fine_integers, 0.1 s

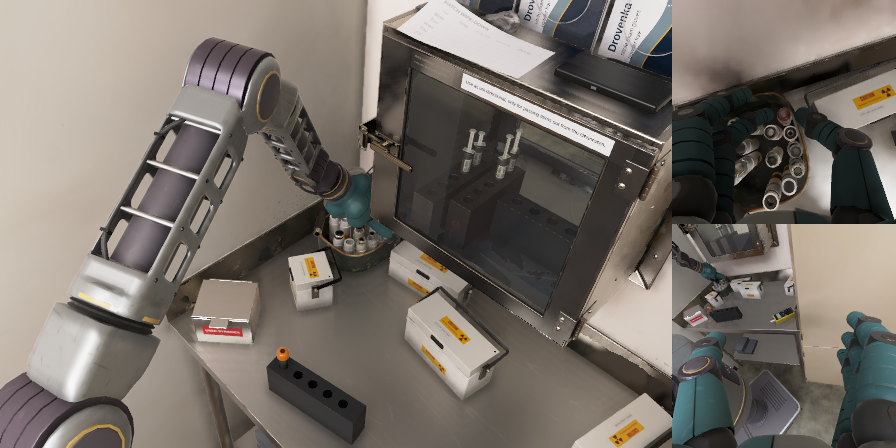R 335 -283 379, 59 71 -40, 70 -69 -18, 202, tips 0 -119 232, 37 116 235, 0 116 235, -37 116 235. L 588 902 105, 60 23 -77, 30 -95 -6, 36, tips 0 34 232, 37 -65 235, 0 -31 234, -37 -125 231. Camera 291 -156 1106, 11 72 -68, 99 -14 1
33548,-28273,37936,-21110,-7429,-12620,20170,0,-11902,23208,3685,11633,23473,0,11633,23473,-3685,11633,23473,58839,90197,10476,-27866,-3967,-9988,3639,0,3378,23166,3685,-6497,23483,0,-3091,23439,-3685,-12535,23131

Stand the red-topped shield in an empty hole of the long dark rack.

33552,-28257,37938,-21098,-7425,-12633,20170,0,-11900,23209,3685,11633,23474,0,11633,23474,-3685,11633,23474,58863,90189,10499,-27865,-3970,-9984,2432,0,2578,23166,3685,-6543,23447,0,-1791,23139,-3685,-12531,23136
